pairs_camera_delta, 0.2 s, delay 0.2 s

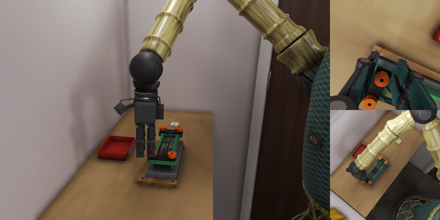R -55 109 828, -2 94 33, 1 -33 94, 32. Camera 1364, 1 -94 -34

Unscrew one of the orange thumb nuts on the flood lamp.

position x=+1 y=-2 z=+3 rotation rx=+0.0 ry=+8.9 rz=+3.3 grip=-9
